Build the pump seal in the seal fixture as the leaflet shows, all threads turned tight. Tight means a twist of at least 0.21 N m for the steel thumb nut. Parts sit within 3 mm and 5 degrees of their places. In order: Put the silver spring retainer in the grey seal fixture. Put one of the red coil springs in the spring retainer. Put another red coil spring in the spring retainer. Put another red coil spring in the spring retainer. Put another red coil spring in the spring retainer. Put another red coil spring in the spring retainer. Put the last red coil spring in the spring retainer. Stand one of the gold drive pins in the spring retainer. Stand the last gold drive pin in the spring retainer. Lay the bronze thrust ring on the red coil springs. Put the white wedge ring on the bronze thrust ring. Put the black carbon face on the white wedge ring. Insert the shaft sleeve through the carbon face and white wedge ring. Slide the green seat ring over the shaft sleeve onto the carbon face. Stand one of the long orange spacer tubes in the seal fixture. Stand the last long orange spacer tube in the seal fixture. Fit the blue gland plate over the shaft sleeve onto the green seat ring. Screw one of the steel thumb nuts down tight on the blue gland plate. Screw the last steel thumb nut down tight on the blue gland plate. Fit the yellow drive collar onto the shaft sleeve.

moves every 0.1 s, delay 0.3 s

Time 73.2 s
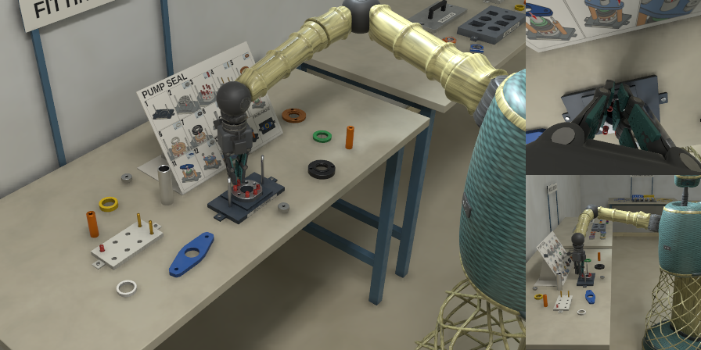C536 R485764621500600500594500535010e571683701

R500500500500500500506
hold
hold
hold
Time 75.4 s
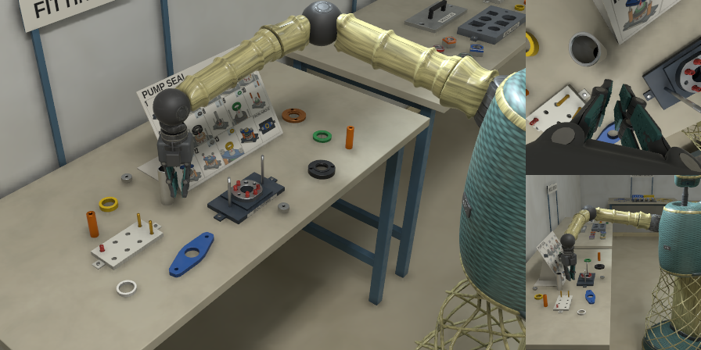C536 R449755592501600500600499493016e540677667

R460504468500513501500
R461505469500513501500
R463506471501512502500
R467509474501511502500
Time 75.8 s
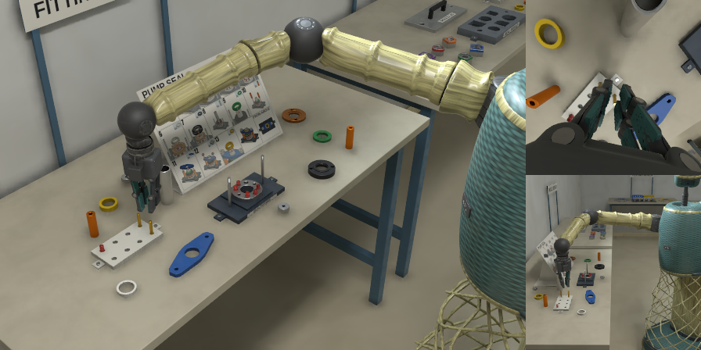C536 R431755577501600500596499474016e528680645

R474511480500509501500
R482513486500506501500
R489511493
R495508497501502501500
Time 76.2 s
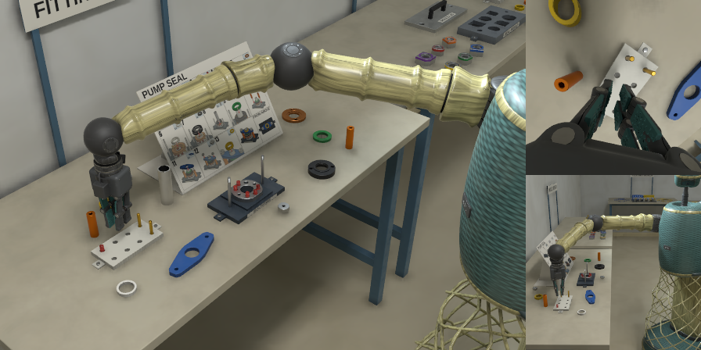C536 R413759563501600500589499455016e519688615

R498503500
R500501500500500501500
hold
hold
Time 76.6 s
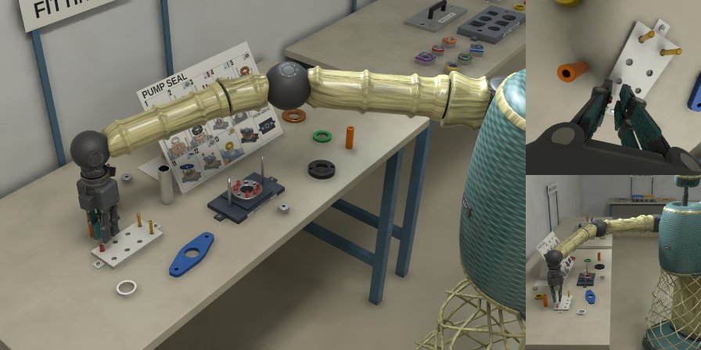C536 R409763560501600500587500450016e518691609

R500499499500500500506
hold
R500500500
hold
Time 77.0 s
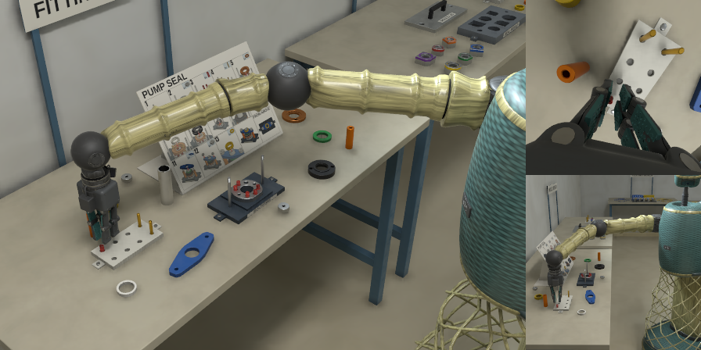C536 R409763560500600500587500450016e518691610

hold
hold
R501504500
R501509500
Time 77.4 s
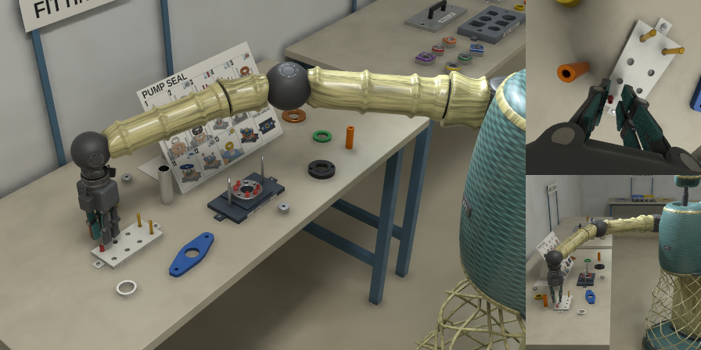C536 R409763560500600500587500450022e518692610

R500512500
R500512500
R500509499
R500505500
hold
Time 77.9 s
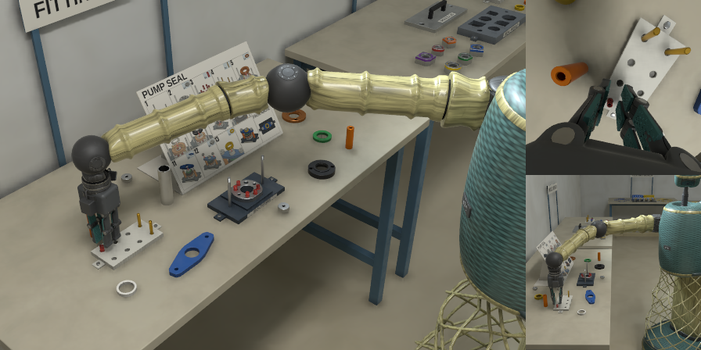C536 R409767560500600500587500450022e518694610

hold
hold
R500499499500500500487
hold
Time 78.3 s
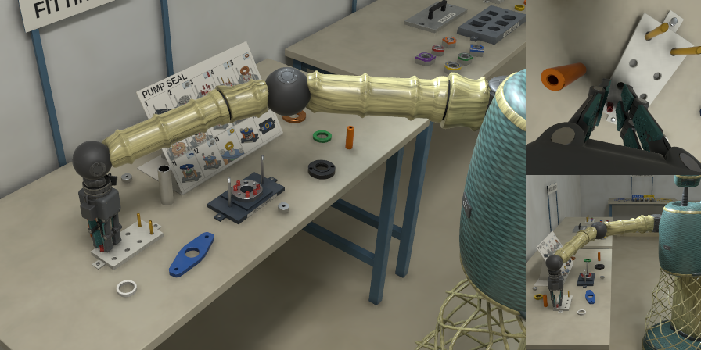C536 R409769560500600500587500450022e518695609

hold
hold
hold
R500500500500500500497
hold
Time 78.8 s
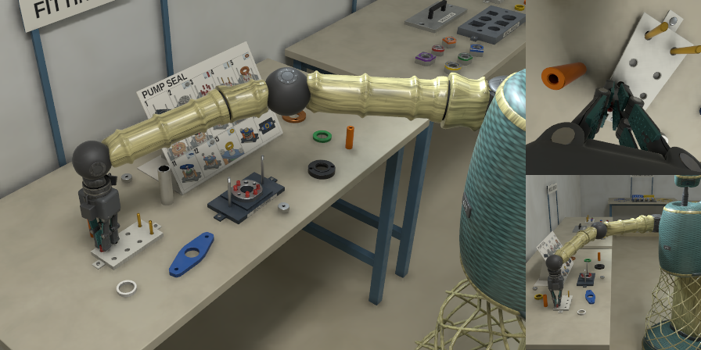C536 R409769560500600500587500450010e518695609

hold
R501494500
R502487500
R505479503500499500500
R512476508
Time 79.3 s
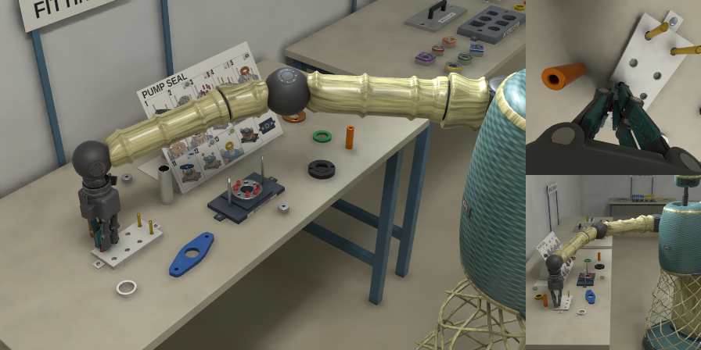C536 R409769560500600500587500450009e518694609

R522476518500498500500
R532479525500496500500
R538484529500496499500
R540489530500496499500
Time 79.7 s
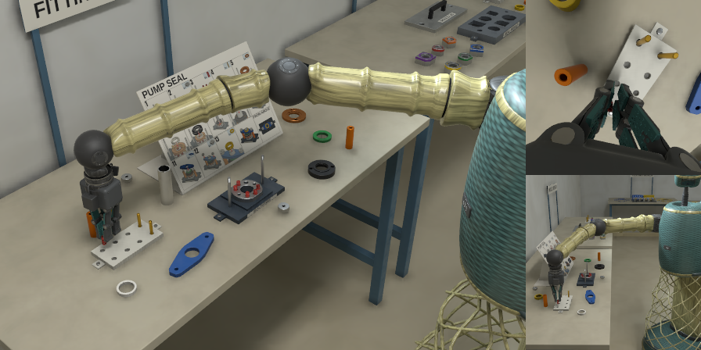C536 R413760563500600501587500452009e520686621

R541493530500495499500
R542494531500495499500
R542496531499496499500
R542497531499496499500
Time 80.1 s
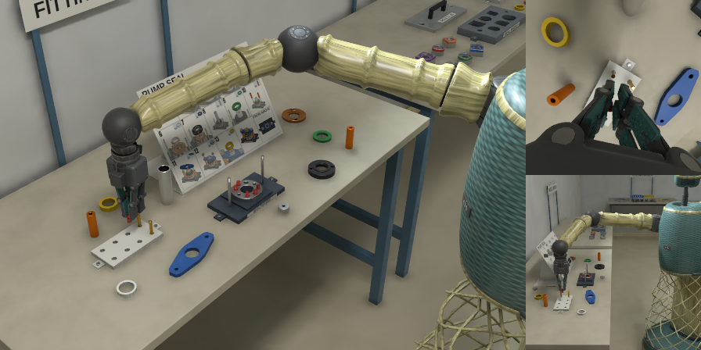C536 R427754574499600501590501456009e526679640

R541499531500495498500
R542499531500495498500e529501543
R542500531500496499500
R542501532500496499500
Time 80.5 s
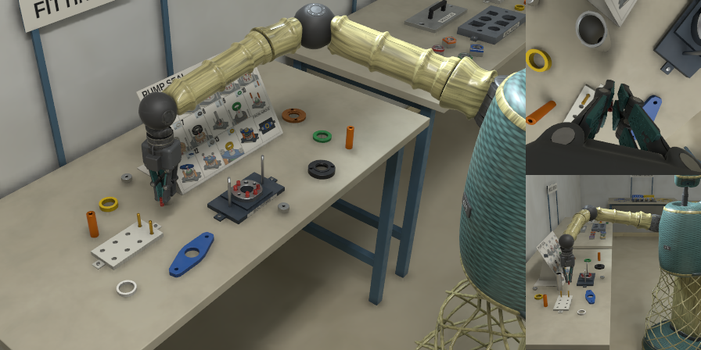C536 R448752589499600500593501464009e540674667

R542501531500495499500
R541501530500495499500
R541503531500496499500
R541504530501496499500
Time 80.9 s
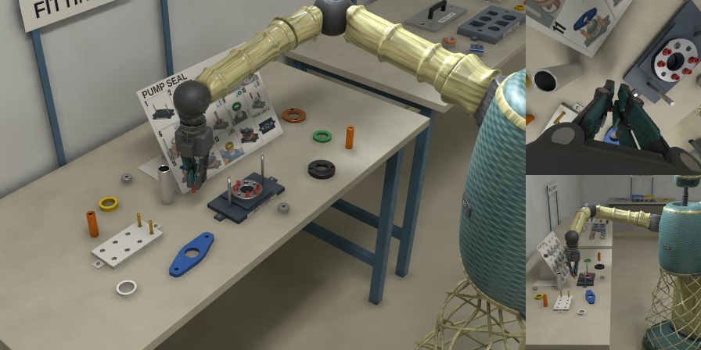C536 R466752603499600500595501470009e555674686

R537506527501496499500
R532507524500497499500
R525510518500497499500
R517512512e515511512
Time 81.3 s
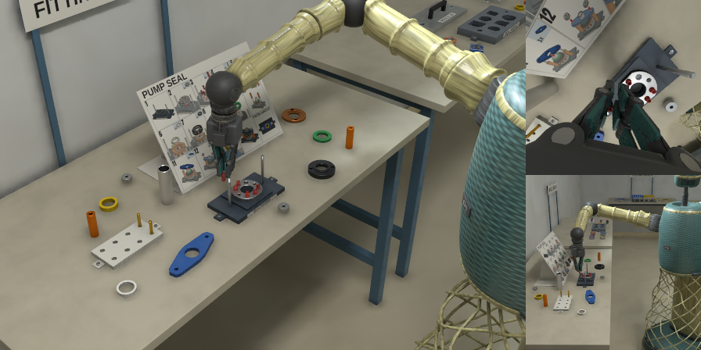C536 R483754616499600501597501477009e570676700

R508511506
R503509501
R501505499
hold
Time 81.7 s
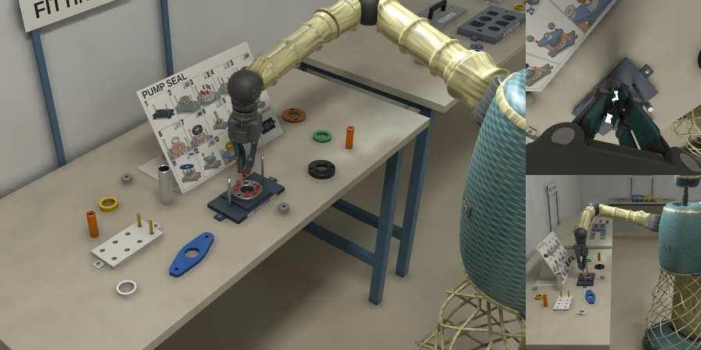C536 R493758624500600500598500480009e578680706

hold
hold
hold
hold
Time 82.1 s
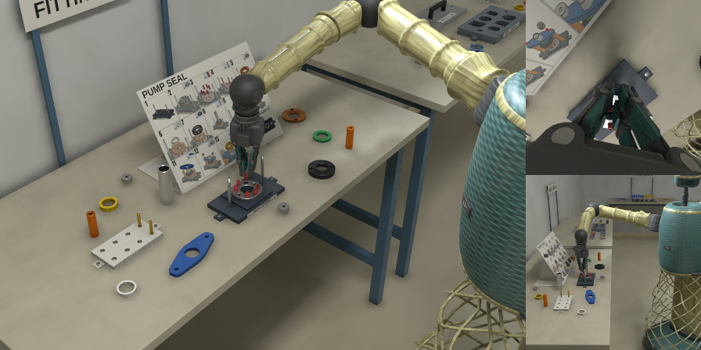C536 R493760624500600501598500480009e578680706

R500501500
R499502500
R499504500
R500504499
R501504499
R500504500
R500504500
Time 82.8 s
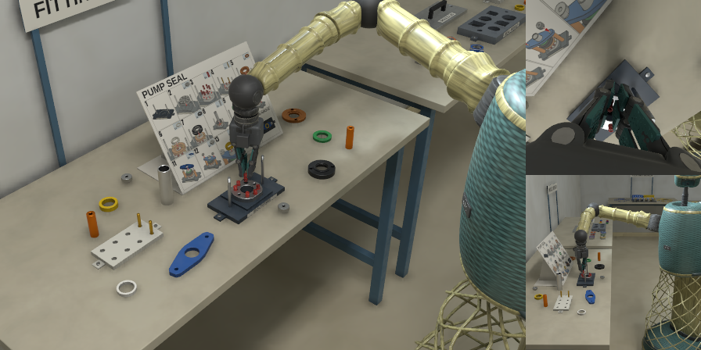C536 R493762624500600501598500480009e577681705

R500504499
R500504499
R500504499
R500503500
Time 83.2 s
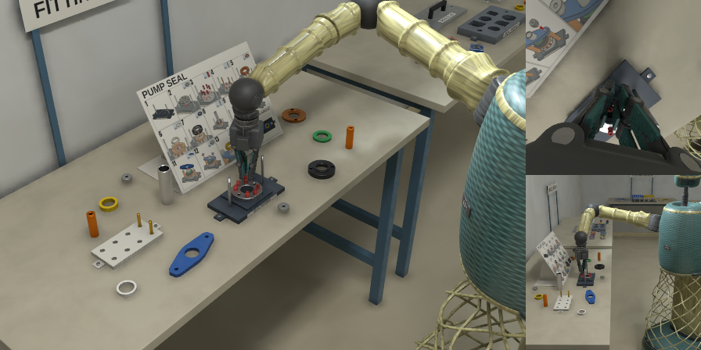C536 R493763624500600501598500480009e577681705

hold
hold
R500500499500500500506
hold
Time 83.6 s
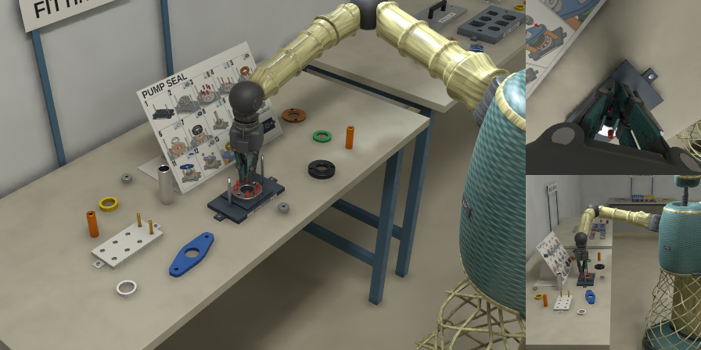C536 R493765624500600501598500480009e577682705

hold
hold
hold
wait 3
R501494500
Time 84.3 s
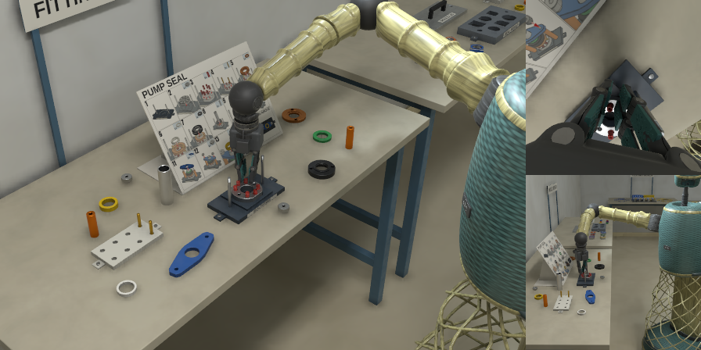C536 R493765624500600500598500480016e577682705

R500487499
R495481495
R488479490
R478481481
R469485474
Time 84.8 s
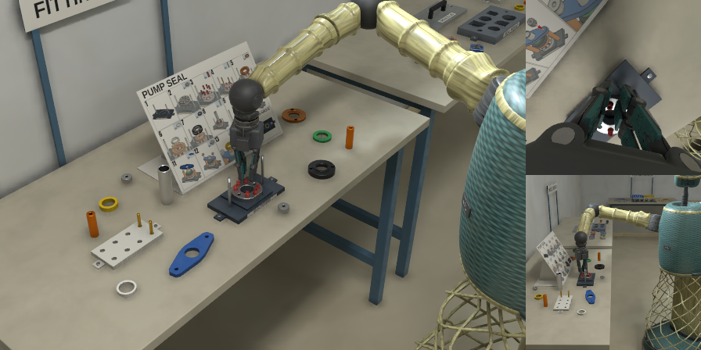C536 R493762624500600500598500480016e577680705

R463490470
R461494468e463497468
R461497467
R460498467
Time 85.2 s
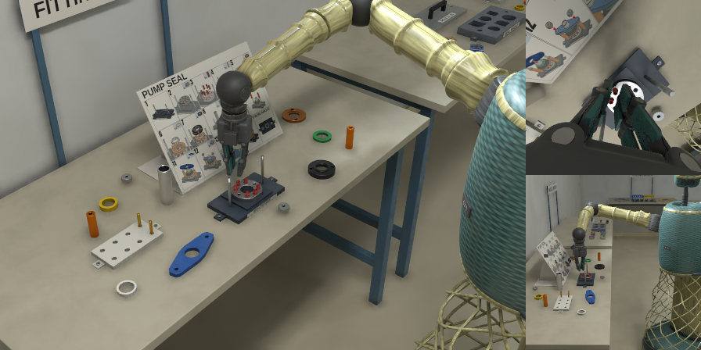C536 R482754615501600500598500480016e564675695

R460499467
R461501467
R460502468
R461502469
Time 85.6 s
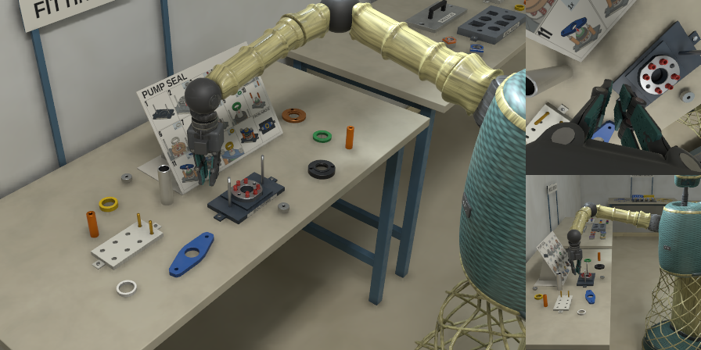C536 R464753600501600501598499480016e548674678

R464503470
R468504473
R474505479
R480507485
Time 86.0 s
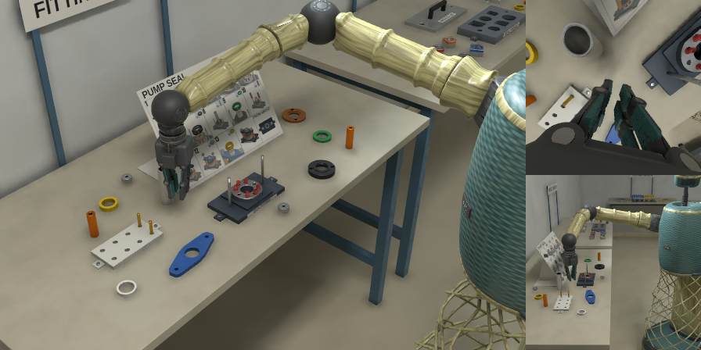C536 R447754586501600501598499480016e536676660

R487507491
R494506495499500501500
hold
R500501500
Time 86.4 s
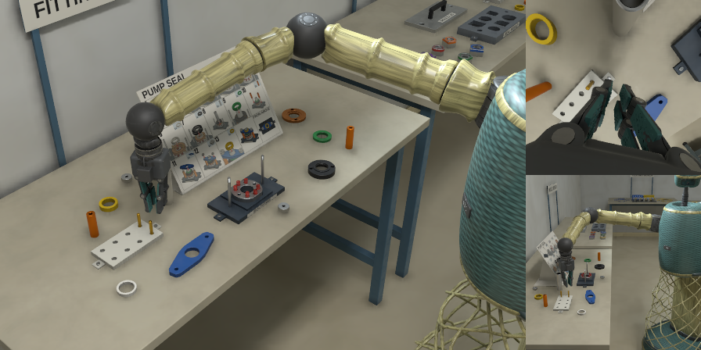C536 R437756578501600501598499480016e530678650

hold
hold
hold
R500500500500500500505
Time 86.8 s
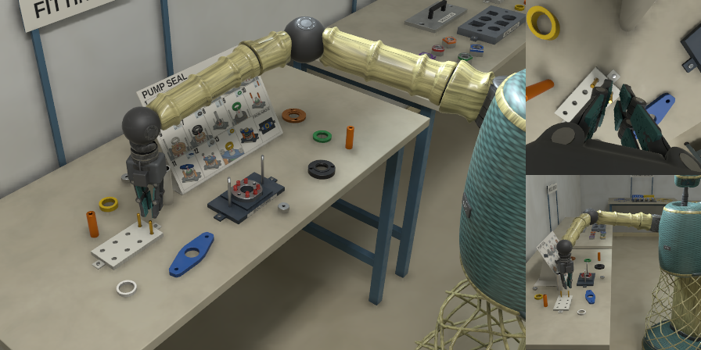C536 R435757577500600500598500480016e529679649

hold
hold
hold
hold
hold
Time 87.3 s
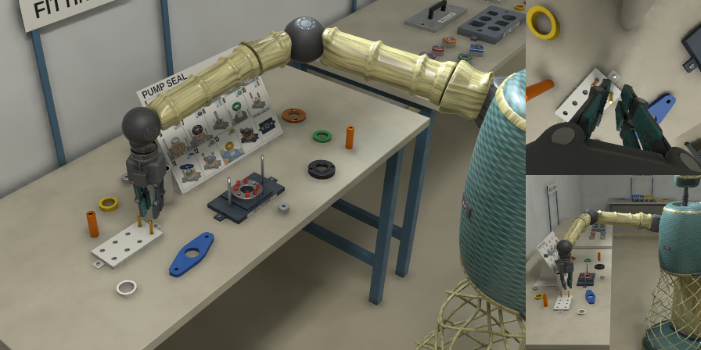C536 R435758577500600500598500480021e529679649

R501503500
R501507500
R501511500
R500514499
R500513499
R500510499
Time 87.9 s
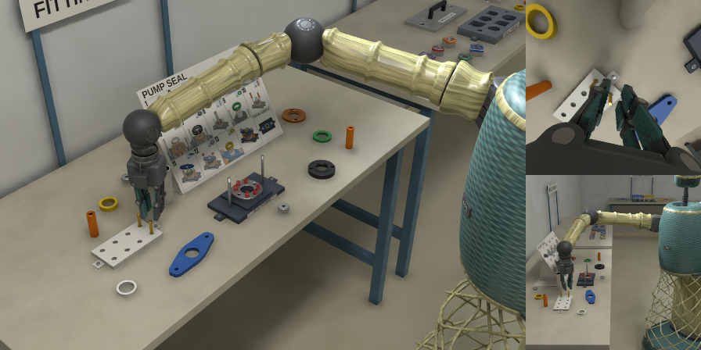C536 R435760577500600500598500480021e529681649

R501506500
R501504500
R500502500501500500500
hold
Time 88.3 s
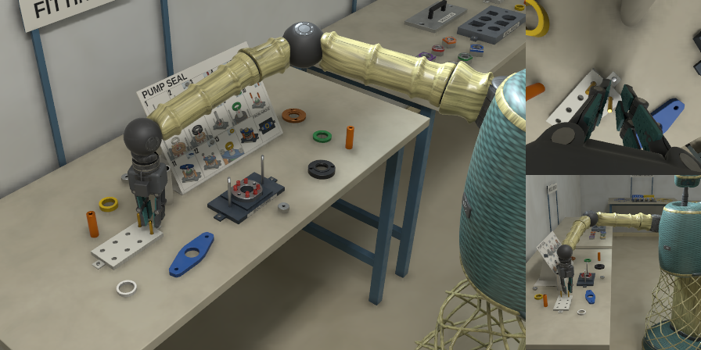C536 R435765577500600500598500480021e529683649

hold
hold
R501499500500500500487
hold
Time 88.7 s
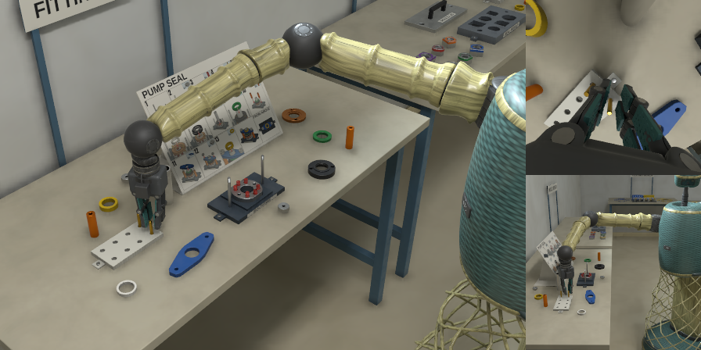C536 R435766577500600501598500480021e528683648

hold
hold
hold
R500500499500500500497
R500500499500500500507
